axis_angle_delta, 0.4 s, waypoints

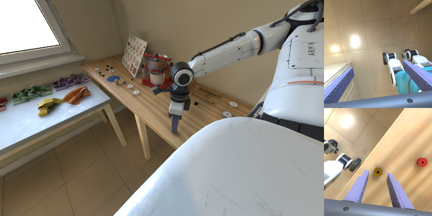R 307 -333 55, 0 0 -100, 49 -87 -1, 48. L 257 270 308, 0 0 -100, 0 -100 0, 128. Base. Head -46 43. Camera 128 -60 469, 51 -52 -68, -72 -70 0

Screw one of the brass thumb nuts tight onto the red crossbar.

right position: 0.0 0.0 -4.0; rotation: -0.06 -0.21 -0.98 0.5
left position: 0.0 0.0 0.0
head: 0.1 0.0
